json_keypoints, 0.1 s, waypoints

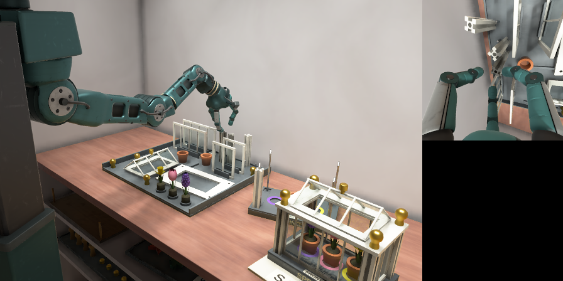R 752 -230 171, 33 -10 -94, -43 87 -25, 41, tips 0 -29 153, 25 14 153, -25 14 153. Base. Camera -523 -533 573, 91 25 -34, 27 -96 2
{"arm": {"points": [712.5, -217.4, 283.0, 765.6, -256.0, 178.0, 739.4, -203.2, 163.0], "thumb": [0.0, -28.6, 152.7], "index": [25.0, 14.4, 152.6], "middle": [-24.9, 14.4, 152.7]}, "base": [0.0, 0.0, 0.000]}

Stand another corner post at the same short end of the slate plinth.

{"arm": {"points": [712.7, -217.4, 247.0, 765.7, -256.0, 141.9, 739.7, -203.4, 127.0], "index": [25.1, 14.9, 152.7], "middle": [-25.0, 14.8, 152.8]}}
